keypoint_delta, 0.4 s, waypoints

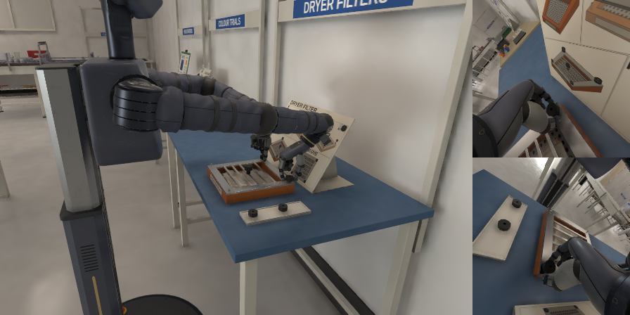R 195 469 1032, -1 100 0, -100 -1 -4, 16, tips 15 25 124, 15 68 126, 7 43 74, -10 40 66, -22 39 60. L 119 469 1247, 0 100 0, 11 0 -99, 16, tips 15 -25 124, 15 -69 126, 6 -43 74, -10 -40 66, -21 -39 59. Base. Camera 1388, 0 36 93, 100 0 0

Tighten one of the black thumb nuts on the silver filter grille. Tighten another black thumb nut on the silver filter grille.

R500500500484500497516500504t502518495i504478494m500500497r500500497l501500497 L500500501495500515504500484t502477492i504525491m500500497r500500498l500500498 B500500500
